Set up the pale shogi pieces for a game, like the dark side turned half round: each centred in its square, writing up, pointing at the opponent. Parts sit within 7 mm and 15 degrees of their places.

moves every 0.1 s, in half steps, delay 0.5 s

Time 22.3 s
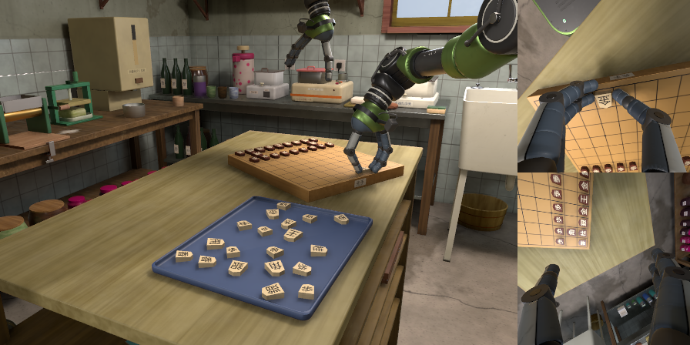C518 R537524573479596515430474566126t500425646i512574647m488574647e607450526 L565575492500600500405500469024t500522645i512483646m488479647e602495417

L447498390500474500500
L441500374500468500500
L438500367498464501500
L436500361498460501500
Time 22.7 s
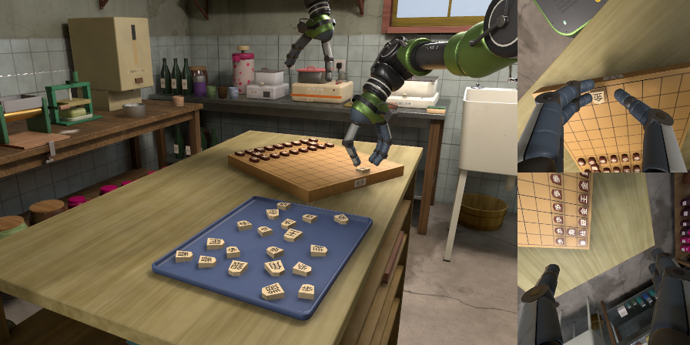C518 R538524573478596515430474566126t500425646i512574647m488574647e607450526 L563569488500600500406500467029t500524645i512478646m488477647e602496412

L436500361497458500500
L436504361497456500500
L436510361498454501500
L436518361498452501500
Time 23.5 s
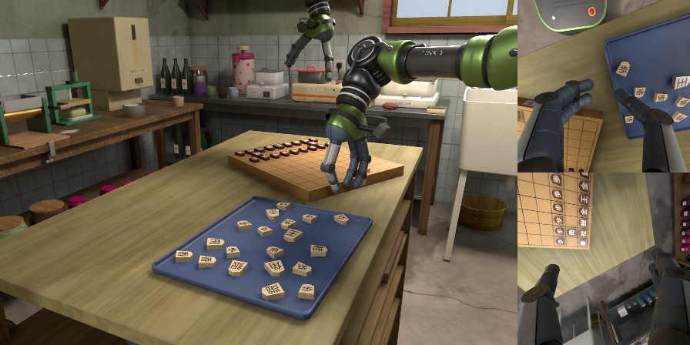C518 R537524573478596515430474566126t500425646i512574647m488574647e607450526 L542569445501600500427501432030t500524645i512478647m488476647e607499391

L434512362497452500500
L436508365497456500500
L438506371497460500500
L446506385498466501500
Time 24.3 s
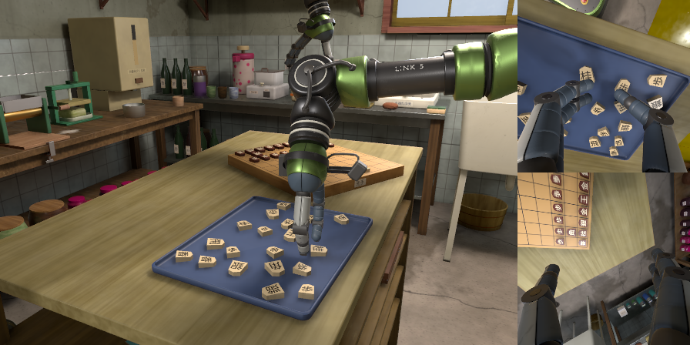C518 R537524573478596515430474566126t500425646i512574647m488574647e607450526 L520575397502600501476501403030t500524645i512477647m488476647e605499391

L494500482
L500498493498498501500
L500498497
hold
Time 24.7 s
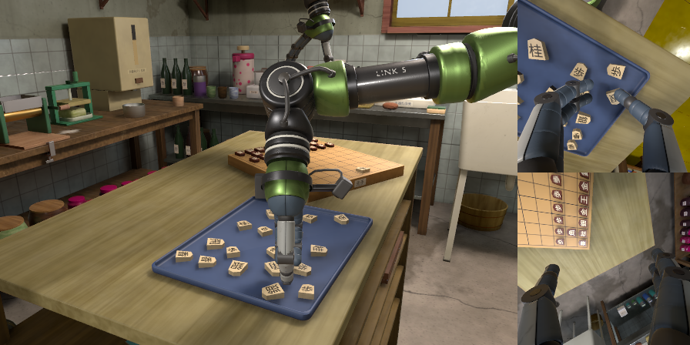C518 R537524573479596516430474566126t500425646i512574647m488574647e607450526 L512576381502600501492501400030t500524645i512477647m488476647e597498391

hold
L503512500
L504524502
L504530502
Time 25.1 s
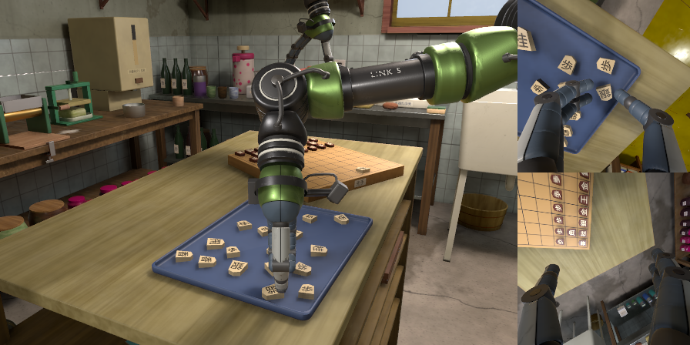C518 R537524573479596516430474566126t500425646i512574647m488574647e607450526 L511576378502600501495501400030t500524645i512477647m488476647e594498390

L503524500
hold
hold
Lm500501500
hold
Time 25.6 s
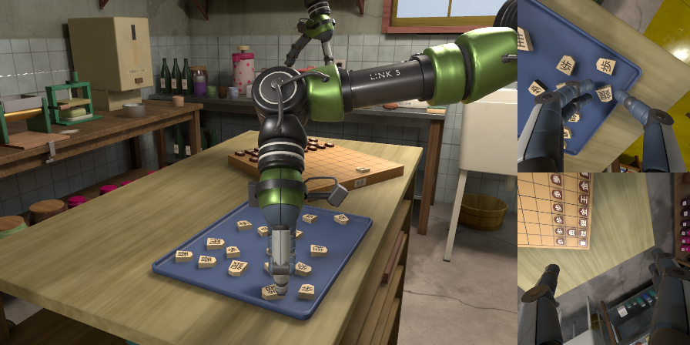C518 R537524573479596516430474566126t500425646i512574647m488574647e607450526 L511578378501600500495501400030t500524645i512477647m488476647e594498390

hold
L502502499t500496500i500505500m500505500
hold
L502504499i500505500
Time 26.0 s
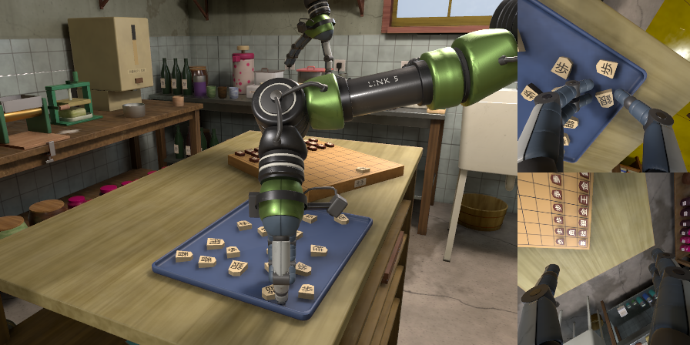C518 R537524573479596516430474566126t500425646i512574647m488574647e607450526 L511581379501600500495501400030t500524645i512477647m488476646e593498391

L503504500500502500500t500496500i500504500m500505500
Lt500499500i500501500m500501500
Lt500496499i500503499m500503499
L504506499502502499500t500496499i500503499m500503499
L504502499
L504490499502500499500
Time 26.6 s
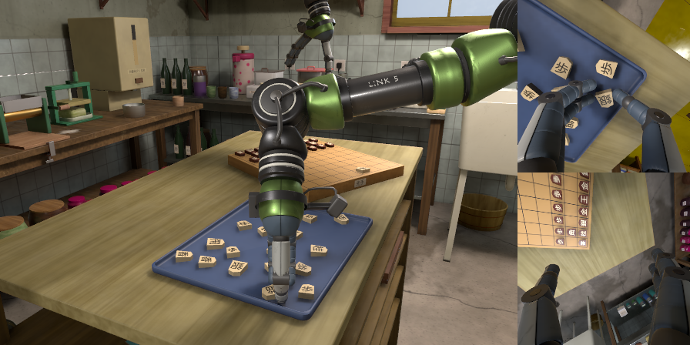C518 R537524573479596516430474566126t500425646i512574647m488574647e607450526 L511581378501600500495500400023t500521645i512482647m488480646e593498391

L504478502500496500500
L504466509500498500500
L511462522497504500500
L524470542497512500500t500499500
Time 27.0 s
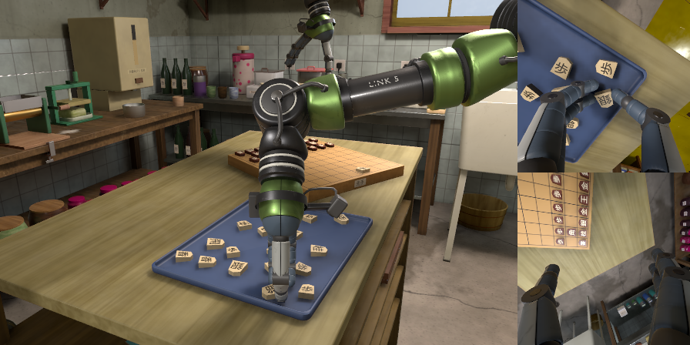C518 R537524573479596516430474566126t500425646i512574647m488574647e607450526 L511582378501600500494500400019t500519645i512485646m488482646e593498391

L536482561497518500500
L546490585496524498500
L555492604494530499500
L562492619494538499500
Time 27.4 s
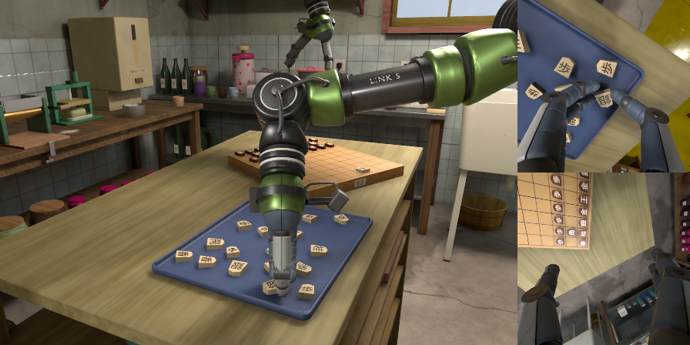C518 R537524573479596516430474566126t500425646i512574647m488574647e607450526 L511579379502600501495501400017t500518645i512486646m488482646e594498391

L569492626494542499500
L569490628496546501500
L570490630496548501500
L570486630496550501500t500497499
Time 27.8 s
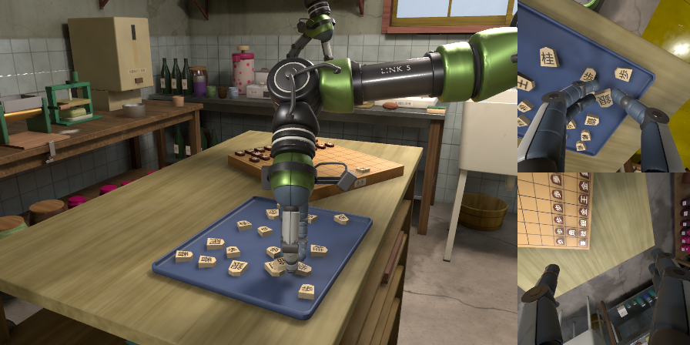C518 R537524573479596516430474566126t500425646i512574647m488574647e607450526 L516575388502600498486499401018t500519645i512486646m488482646e600499391

L568480631496550501500m500504499
L568478631496550501500i500501500
L568478631496550501500
L570482633497548502500
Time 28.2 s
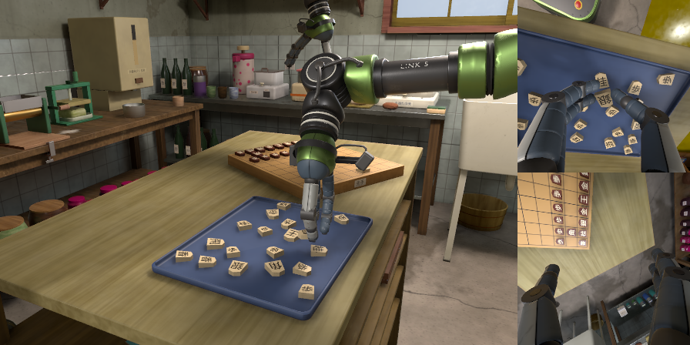C518 R537524573479596516430474566126t500425646i512574647m488574647e607450526 L527574409501600493463494407018t500519645i512486646m488482646e607499390

L571486632495548504500
L570492630495546504500
L570494630497544502500
L568496631497540502500
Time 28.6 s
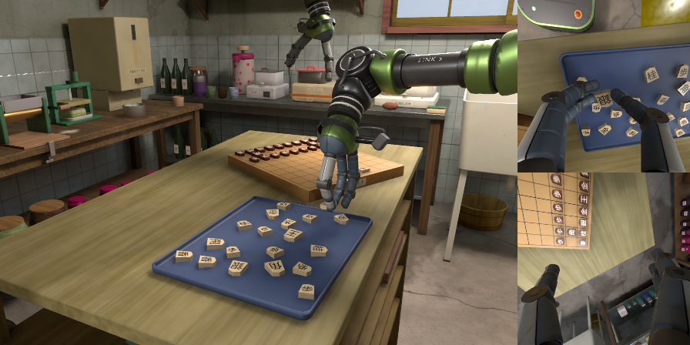C518 R537524573479596516430474566126t500425646i512574647m488574647e607450526 L538571432497599489437490423017t500518645i512486646m488482646e609499389

L570496630498538504500
L568498627498534504500
L564498619498530504500
L556498605498524504500
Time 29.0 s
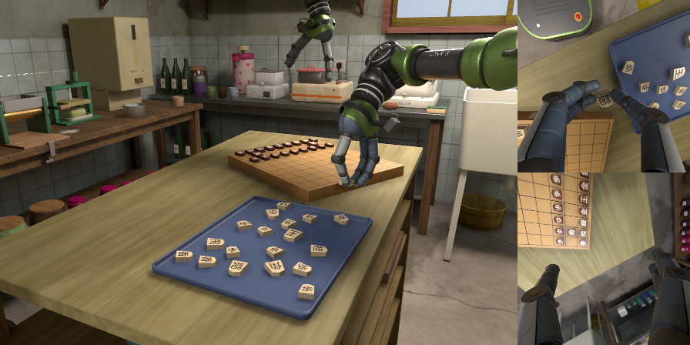C518 R537524573479596516430474566126t500425646i512574647m488574647e607450526 L550568454491599487418486444017t500518645i512487646m488482646e606499395

L548498587498520504500
L536506565500514503500
L526516545500510500500i500499500m500503499
L515526526500506500500
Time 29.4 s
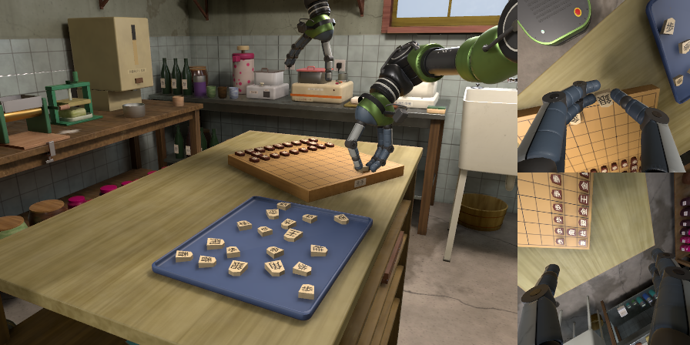C518 R537524573479596515430474566126t500425646i512574647m488574647e607450526 L562568477486598487408482465017t500518645i512487646m488482646e604497408

L508528511
L505524504t500498500
L503516500
L502508499
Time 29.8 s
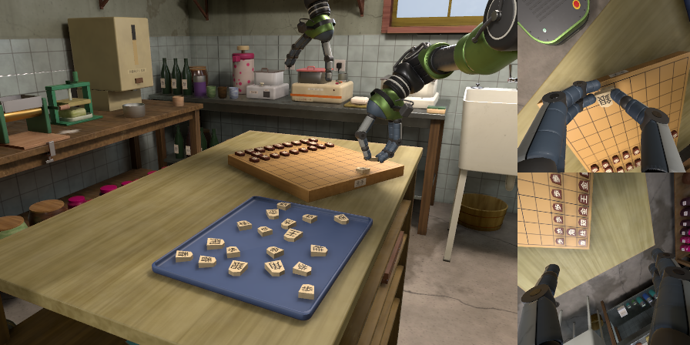C518 R538524573478596515430474566126t500425646i512574647m488574647e607450526 L570568494482597488405479478017t500518645i512487646m488482646e605493422

L500504497
hold
hold
hold
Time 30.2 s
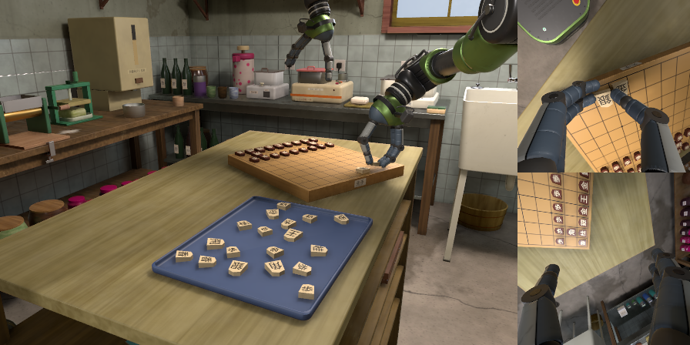C518 R538524573478596515430474566126t500425646i512574647m488574647e607450526 L572573498481597488404479480017t500518645i512486646m488482646e606491427

hold
hold
L499498496
hold
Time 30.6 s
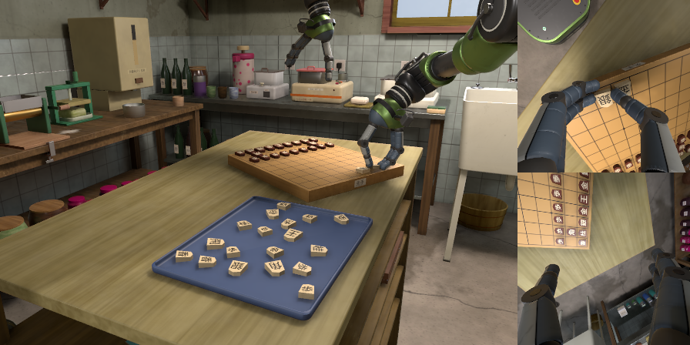C518 R538524573478596515430474566126t500425646i512574647m488574647e607450526 L573574498481597488404479480017t500518645i512486646m488482646e606491428

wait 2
Lm500502500
Lt500499500m500501500
L500498497501498502500t500501500i500499500m500499500
L500496497t500503500i500497500m500498500
L500488497t500504500i500496500m500497500
L500476497500502500500t500505500i500494500m500496500
L496464488500500497500i500494501m500498500
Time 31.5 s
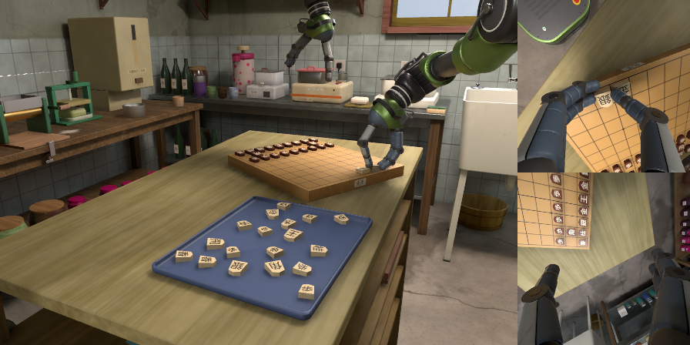C518 R538524573478596515430474566126t500425646i512574647m488574647e607450526 L572574498481597488404479480017t500518645i512486646m488482646e606491428

L488460474500498497500m500499500
L476472451503490498500i500497501m500499500
L463486430503486498500i500498500
L451498404504478495500
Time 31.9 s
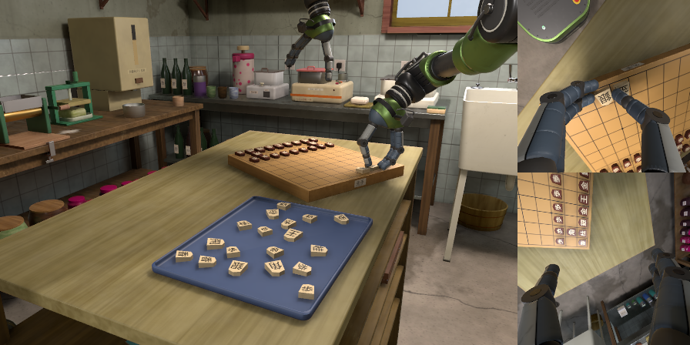C518 R538524573478596515430474566126t500425646i512574647m488574647e607450526 L572574498481597488405479479022t500521645i512484646m488480647e606491427

L439500386504472495500
L432502369505466494500
L427500362506462495500
L426502358506458495500
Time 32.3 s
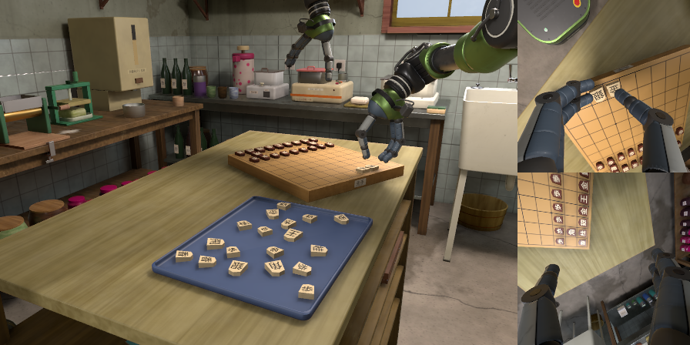C518 R538524573478596515430474566126t500425646i512574647m488574647e607450526 L571568494482598489405480478029t500524646i512478647m488477647e605493421

L426502358505456496500
L426504358505452496500
L426508358508450497500
L425514356508448497500
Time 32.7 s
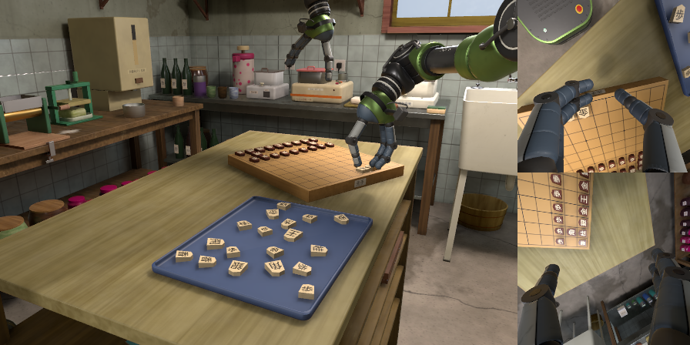C518 R537524573478596515430474566126t500425646i512574647m488574647e607450526 L561568476487599489408484463030t500524646i512477646m488477647e604497407

L425522356507446500500
L425526356507446500500
L426528358507446500500
L427524362507448500500
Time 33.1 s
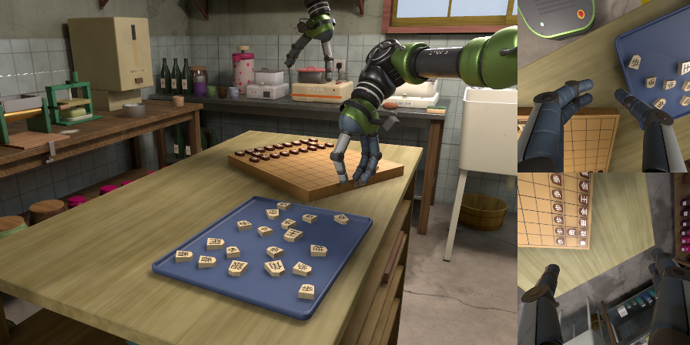C518 R537524573478596515430474566126t500425646i512574647m488574647e607450526 L548568452494599490421489440030t500524646i512477646m488477647e606499393

L430520370506452501500
L438514384504458502500
L448508401504466502500
L461504424502476503500
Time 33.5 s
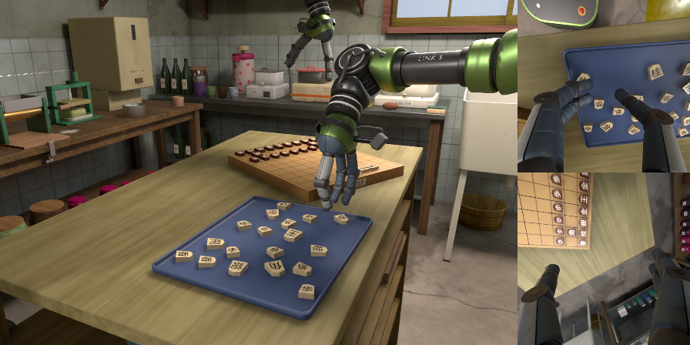C518 R537524573478596515430474566126t500425646i512574647m488574647e607450526 L536571430498600494440494420030t500524646i512477646m488477647e609499389

L472502446501484502500
L484502469500490503500
L491500484
L497498492
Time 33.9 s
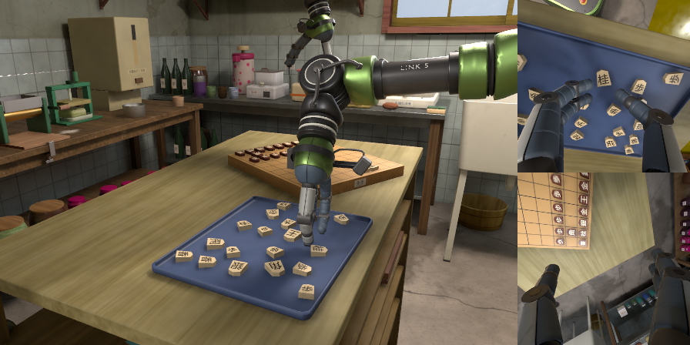C518 R537524573478596515430474566126t500425646i512574647m488574647e607450526 L523575405500600499470499405030t500524646i512477646m488477647e606499390

L500498497500498500500
L502498499
hold
hold
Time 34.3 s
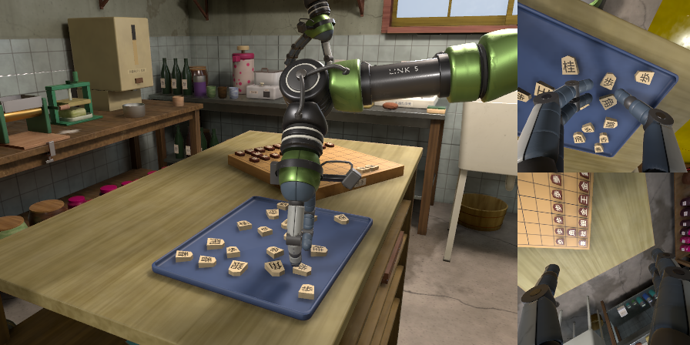C518 R537524573479596516430474566126t500425646i512574647m488574647e607450526 L517576394499600501482501402030t500524646i512477646m488477647e602499391

hold
hold
L504498502
hold
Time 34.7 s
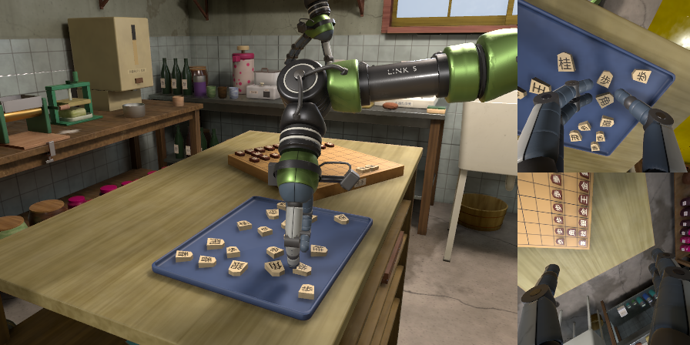C518 R537524573479596516430474566126t500425646i512574647m488574647e607450526 L516576393499600501483501401030t500524646i512477646m488477647e602499391

hold
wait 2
L502514499t500498500i500501500m500502500
L501528502500502500500t500495499i500503499m500504499
L501532502t500498500i500501500m500501500
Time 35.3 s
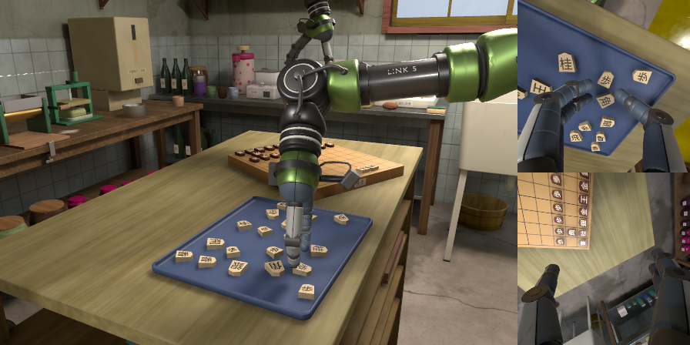C518 R537524573479596516430474566126t500425646i512574647m488574647e607450526 L516576393499600501483501401030t500524646i512477646m488477647e602499391

L501524502i500501500
L502512499
Lt500501500
hold
hold
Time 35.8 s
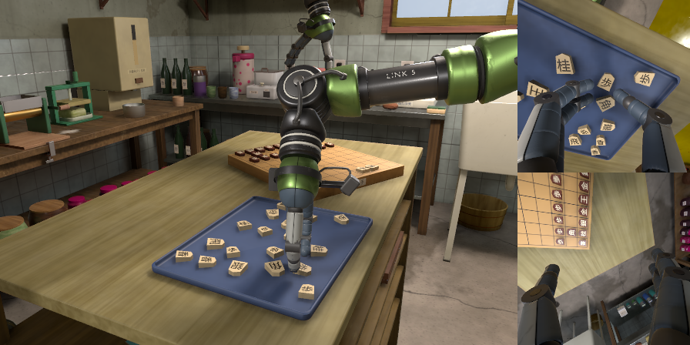C518 R537524573479596516430474566126t500425646i512574647m488574647e607450526 L517579394499600501483501401026t500522645i512478646m488479646e601499391

hold
L502502499500498500500t500496500i500504500m500505500
hold
Li500504500m500505500
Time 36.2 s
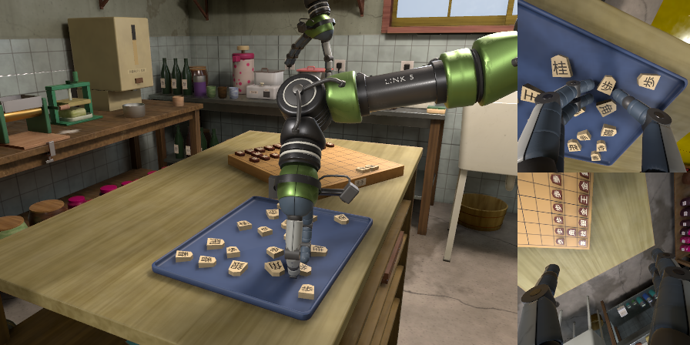C518 R537524573478596516430474566126t500425646i512574647m488574647e607450526 L517581394499600501482501402026t500521645i512479646m488478647e600499391

L502504499500498500500t500496500i500504500m500505500
Lt500501500i500499500m500501500
L503504500500498500500t500497499i500502499m500503499
L503504500502498499500t500496499i500503499m500503499
L503500500
L502490499500500500500i500502500
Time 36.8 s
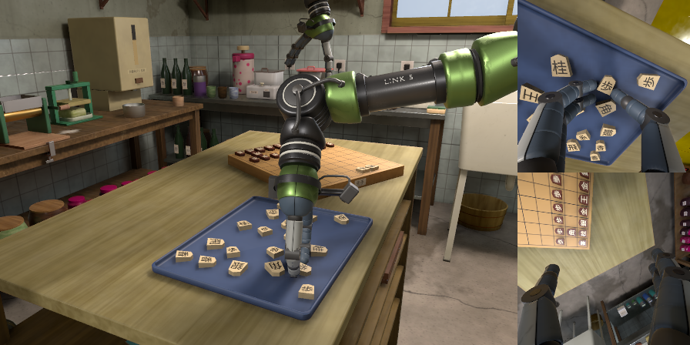C518 R537524573479596516430474566126t500425646i512574647m488574647e607450526 L516581394499600500483500401020t500519645i512482646m488482647e600499392

L503476500501502502500
L507464510501498512500i500503500
L512460523503488518500t500499500
L524470545505474524500
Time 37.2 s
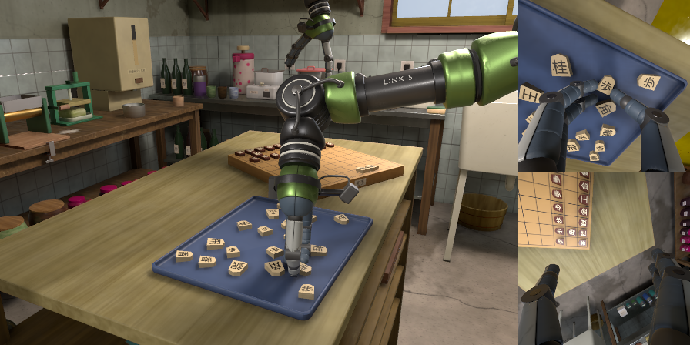C518 R538524573478596516430474566126t500425646i512574647m488574647e607450526 L516582394499600500484500401016t500517644i512484646m488485646e600498392

L530482567510460523500
L542490593516446521500i500503499
L548490614523434518500
L553482628531426514500
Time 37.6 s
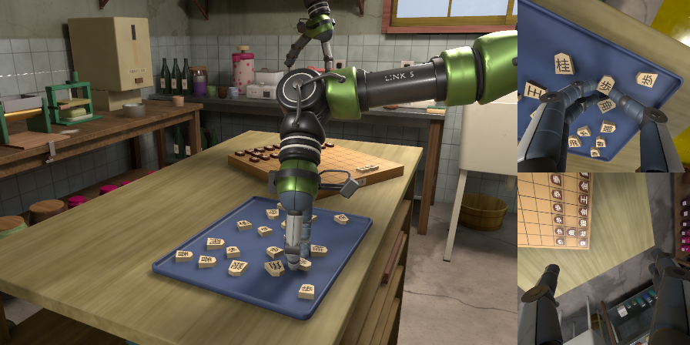C518 R537524573479596516430474566126t500425646i512574647m488574647e607450526 L516579394498600501484500401014t500516644i512483646m488487646e602499391

L556474635536422508500
L558466641540422500500
L560466643540420490500t500497499i500504499m500501500
L558474644540420483500
